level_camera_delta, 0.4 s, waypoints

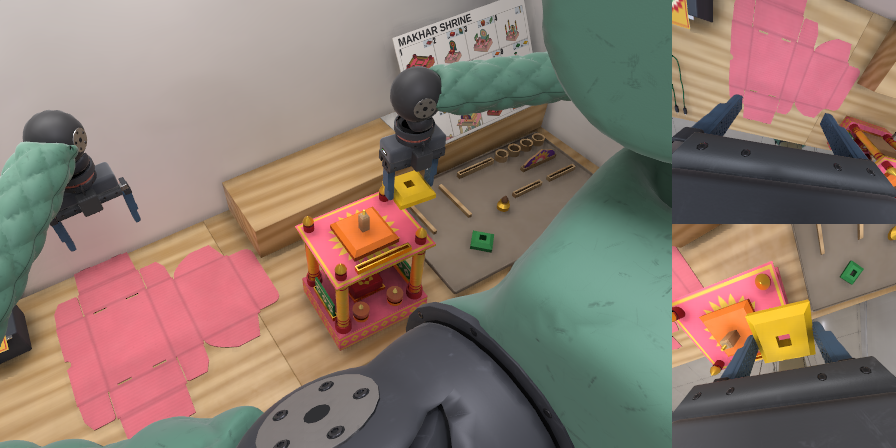R 112 729 756, 0 100 0, 92 0 39, 75. L -454 725 662, 0 100 0, 83 0 56, 110. Base. Camera 1043, -3 74 67, 100 4 0

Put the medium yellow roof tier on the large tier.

R419478459500492500490 L499500499500500500500 B500500500
